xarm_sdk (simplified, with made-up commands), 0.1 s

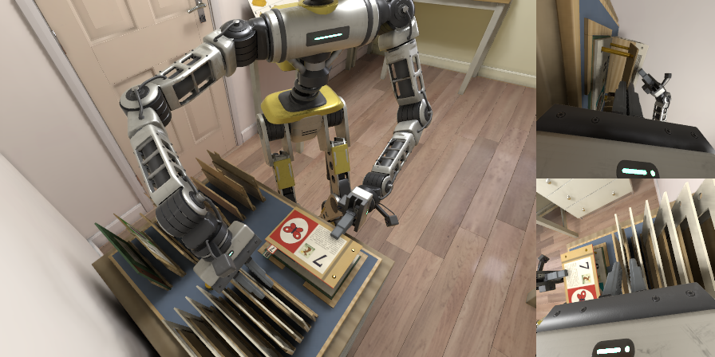R 578 -326 134, 38 46 -80, 53 -82 -21, 15. L 484 -123 66, 54 -84 0, 0 0 100, 1. Base. Camera 804 -340 642, -69 14 -71, 28 96 -7
right.set_servo_cartesian([578.3, -325.7, 133.7, -165.2, -33.9, 24.7])
right.set_gripper_position(113)
left.set_servo_cartesian([483.5, -123.0, 65.6, 89.8, -0.1, 32.8])
left.set_gripper_position(11)
base.move(0.0, 0.0, 0.0)

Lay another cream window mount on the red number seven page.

right.set_servo_cartesian([580.7, -322.5, 128.7, -165.3, -33.9, 24.6])
left.set_servo_cartesian([483.5, -122.9, 61.6, 89.6, -0.2, 32.6])
left.set_gripper_position(0)
